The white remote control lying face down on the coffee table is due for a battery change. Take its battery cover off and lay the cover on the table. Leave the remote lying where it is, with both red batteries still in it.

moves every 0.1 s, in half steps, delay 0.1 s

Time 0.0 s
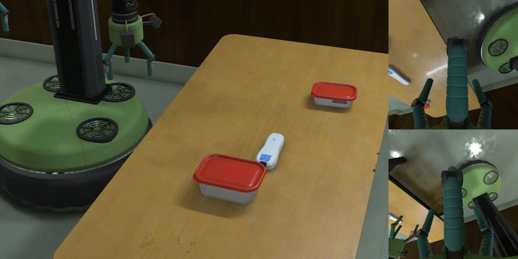C533 R366668633500600500406500535102e304611665 L456694620500600500406500534102e500636675

hold
L516496496498496501500
L542488491494490502500
L577478484492484501500
L606470480490482502500
L621466477490482502500
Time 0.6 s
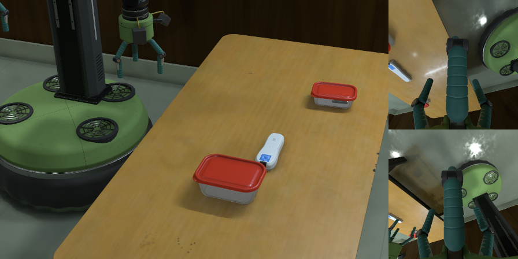C533 R366668633500600500406500535102e304611665 L465692618499600496404500528102e500640680

L628464477492482501500
L630462476492482501500
L630462476491482499500
L629462474489482500500
L629462474489480500500
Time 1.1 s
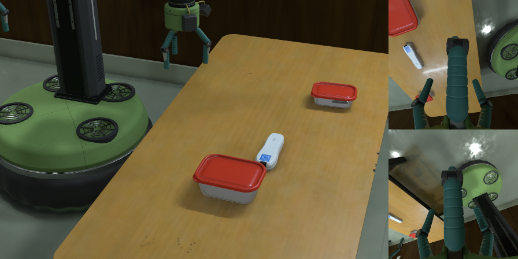C533 R366668633500600500406500535102e304611665 L496683612498599488401500513102e500644687

L631462473490480502500e507470485
L629462474490482502500
L631462473489482500500
L630464471489482500500
L624468472491480499500
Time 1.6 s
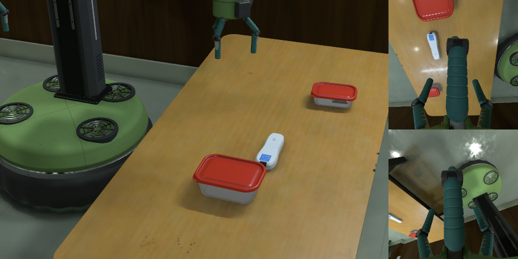C533 R366668633500600500406500535102e304611665 L522675607498598481400498501102e501639683

L612472474491482499500
L592478479490484497500
L569484485490486497500
L543490490
L523494494
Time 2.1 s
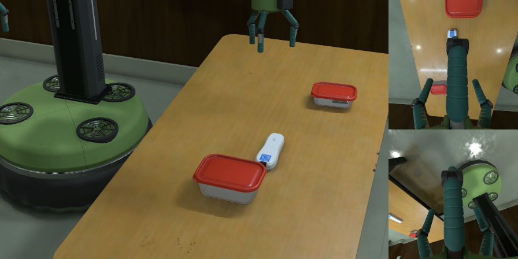C533 R366668633500600500406500535102e304611665 L544671603500597475401497488102e500625672

L509496497499498498500
hold
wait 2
R500504500 L499502498
R500510500e500512500 L500510500e501510502
R500522500e500524500 L500522500e501522502
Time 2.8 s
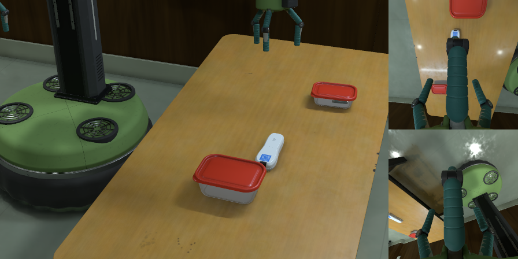C533 R366668633500600500406500535102e304611665 L545670603501597474401497487102e500624671

R500536500e500536500 L500536500e501536502
R500546500e500546500 L499546498e500546500
R500556500e500554500 L499558498e500554500
R500566500e500562500 L500566500e500560500
R500566500e500560500 L500566500e501558502
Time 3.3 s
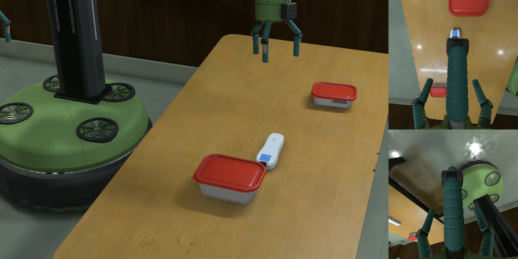C533 R366676633500600500406500535102e304619665 L545679603501597474401498487102e500632671

R500560500e500558500 L500558500e501556502
R500556500e500556500 L500556500e500556500
R500554500e500556500 L500554500e500556500
R500554500e500556500 L501556502e500556500
R500554500e500554500 L502554499e500554500
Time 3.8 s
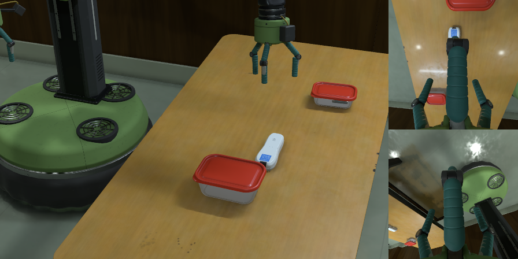C533 R366690633500600500406500535102e304633665 L545692603501597474401497487102e500645671

R500552500e500552500 L500552500e500554500
R500556500e500554500 L500554500e500554500
R500554500e500554500 L500554500e500554500
R500554500e500556500 L500554500e500554500
R500554500e500554500 L500554500e500554500
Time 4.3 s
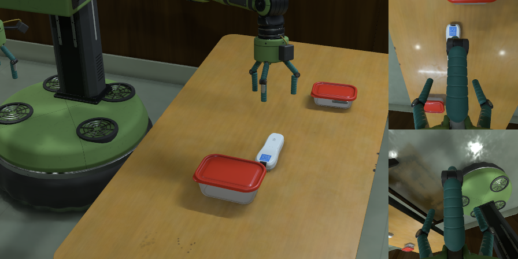C533 R366703633500600500406500535102e304647665 L545706603501597475401497487102e500659671

R500552500e500552500 L500552500e500554500
R500554500e500554500 L500554500e500554500
R500554500e500554500 L500554500e500554500
R500550500e500552500 L500550500e500552500
R500540500e500546500 L500540500e500548500
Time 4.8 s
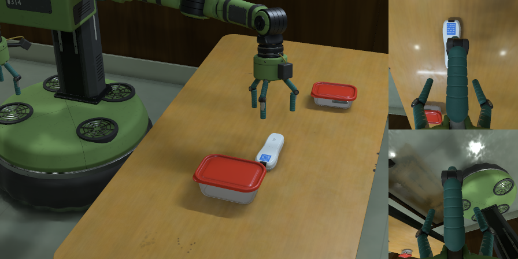C533 R366716633500600500406500535102e304659665 L545718603501597474401497487102e500671671

R500528500e500534500 L500528500e499536498
hold
hold
hold
hold
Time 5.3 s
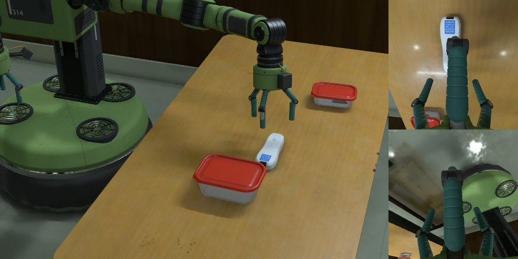C533 R366720633500600500406500535102e304663665 L545722603501597474401497487102e500676671

hold
hold
L510526498500498500482
L518548496500498500469
L520558497
L517550500500498500481e492476477
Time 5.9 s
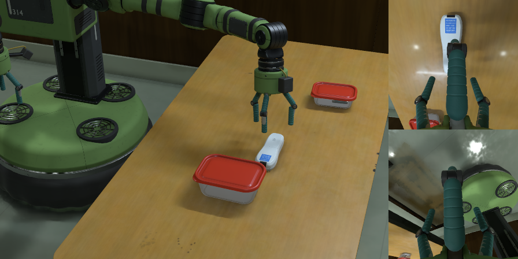C533 R366720633500600500406500535102e304664665 L546726602501597475401497487083e500675670

L511534500e494478483
L509522501e495482487
L504512499
hold
hold
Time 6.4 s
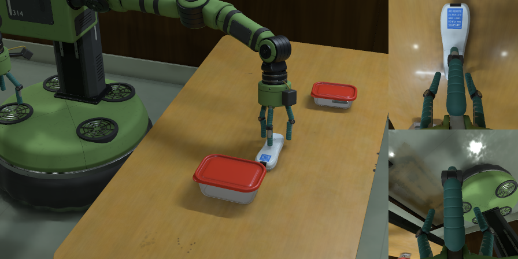C533 R366720633500600500406500535102e304664665 L548734602501597475401497486064e498670666

L500500500500500500496
hold
L500500500500500500491
hold
L500502500500500500476
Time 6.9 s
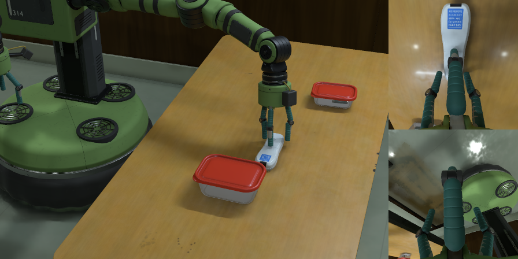C533 R366720633500600500406500535102e304664665 L548734602501597475401497486055e498670665

hold
L501504502
hold
hold
L499514503
L499524503
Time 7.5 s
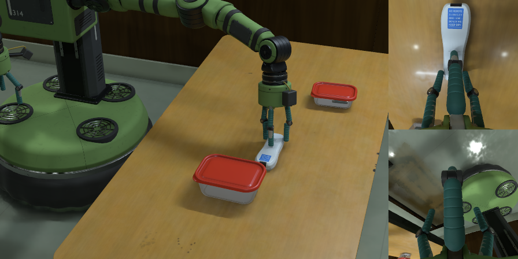C533 R366720633500600500406500535102e304664665 L548734602501597474401497486049e498670666

L498536505
L498544505
L499546509
L500548513e506524515
L501548515e508530523
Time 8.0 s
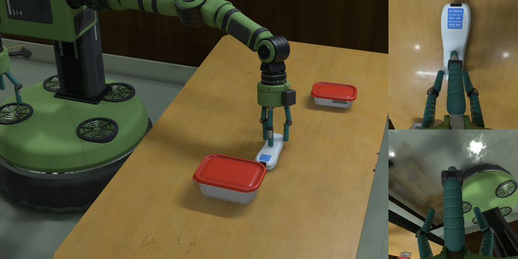C533 R366720633500600500406500535102e304664665 L548734602502596473401499486049e498670666

L502546518e509536524
hold
hold
hold
hold
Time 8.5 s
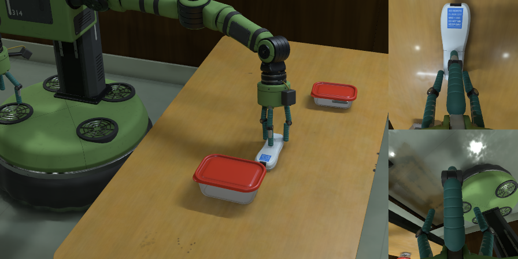C533 R366720633500600500406500535102e304664665 L548734603502596472401498486049e499673668

L502532512
L501518508
L499508504
L499500504
L501500508
L503498514
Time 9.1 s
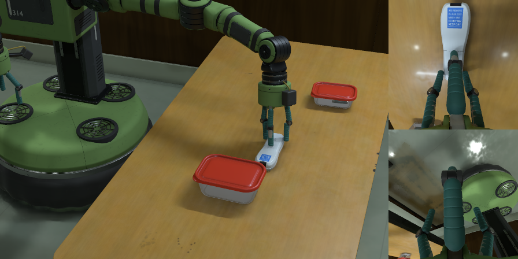C533 R366720633500600500406500535102e304664665 L548734603501597474401497486049e499673668

L504494518
L507488519
L508472516
L507460512
L503466508
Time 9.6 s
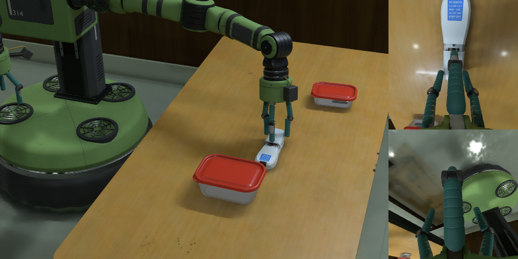C533 R366720633500600500406500535102e304664665 L550731606501597474401497486049e500676671

hold
hold
hold
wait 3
L499500498
hold
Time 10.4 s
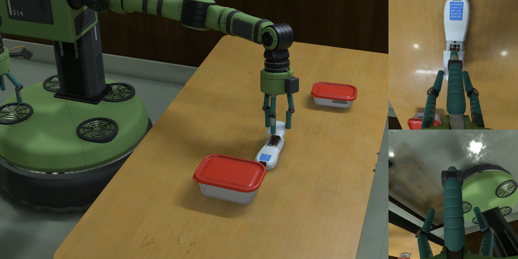C533 R366720633500600500406500535102e305664665 L550728607501597475401497486049e501676672

hold
hold
L473504508
L449504519
L433510531
L428518535e502570576
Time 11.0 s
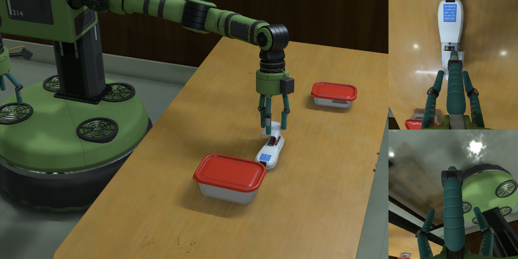C533 R366720633500600500406500535102e304664665 L544728608501597474401498486049e502686680

L434532530
L451542522
L473540512
L487532505
L496518501
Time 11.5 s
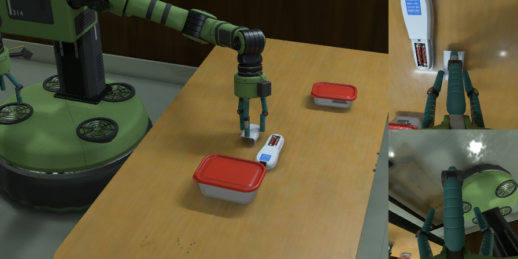C533 R366720633500600500406500535102e305664665 L533735614502597474401498486049e501695689

hold
hold
L500502500500500500515
L500496500
L499474503
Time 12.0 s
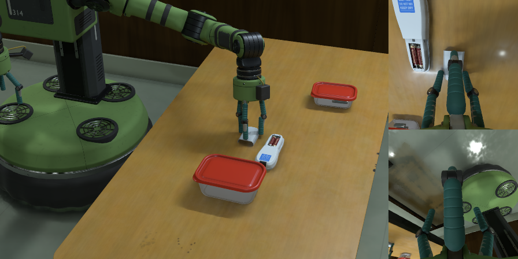C533 R366720633500600500406500535102e304664665 L533736614501597475401497486055e501695689

L493448505500500500519
L481420513
L470406524500500500528
L463408533
L461424533
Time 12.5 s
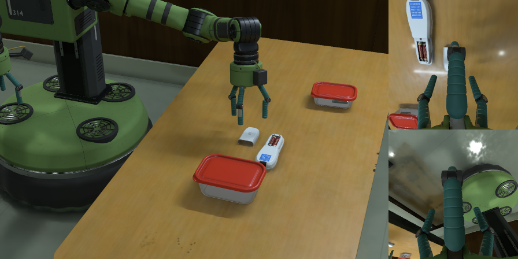C533 R366720633500600500406500535102e305664665 L529722616501597474401498486101e502693690

L471454526
L485480512
hold
hold
hold
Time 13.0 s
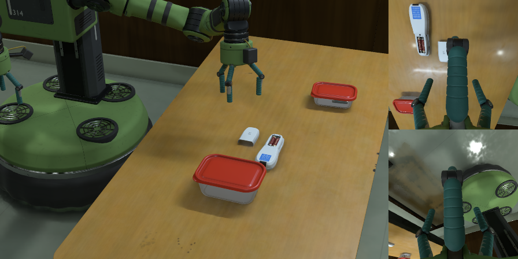C533 R366720633500600500406500535102e305664665 L525714620501597474401497486102e502693691

hold
hold
hold
hold
hold
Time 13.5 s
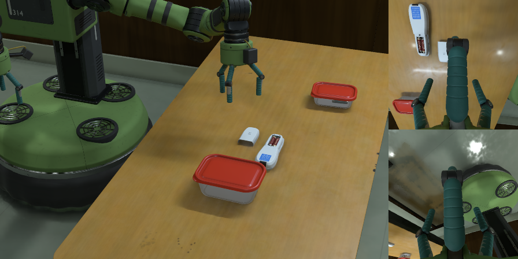C533 R366720633500600500406500535102e305664665 L525714620501597475401497486102e502693691

hold
hold
hold
hold
hold
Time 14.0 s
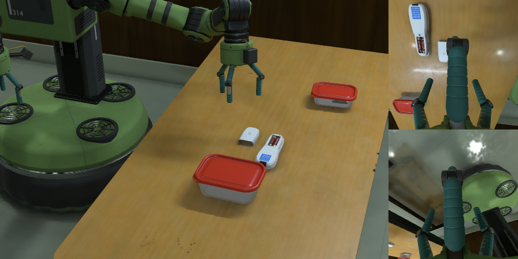C533 R366720633500600500406500535102e304664665 L525714620501597475401497486102e502693691

done
